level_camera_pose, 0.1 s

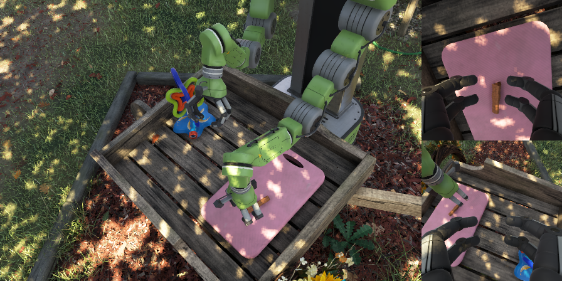R -97 760 680, -20 87 -46, -91 1 41, 42, tips 18 -29 130, 18 29 131, -18 29 130, -18 -29 131. L 0 960 475, 4 100 -2, -47 3 88, 45, tips 18 31 131, 18 -30 131, -18 -30 131, -18 31 131. Camera 1420, -9 78 62, 99 11 0
R476690420480587454409501541042t500500500i500500500m500500500r500500500 L500740369504600498453503588045t500500500i500500500m500500500r500500500

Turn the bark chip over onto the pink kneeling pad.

R476690420480587454409500541042 L500732363493599487454508588045m500499500
